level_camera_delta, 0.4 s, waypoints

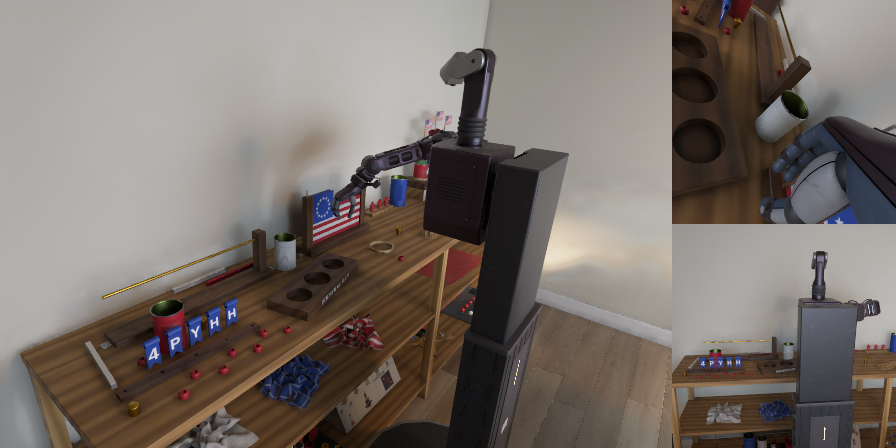R 45 529 1415, 0 100 0, -96 0 -27, 24, tips 12 21 105, 18 58 105, 3 58 106, -11 58 102, -23 60 92. Base. Camera 701, 1 37 93, 100 -3 0

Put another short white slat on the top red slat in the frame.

R502500502500500500499t500499500i500500500m500500500r500501500l500500500 B502524514
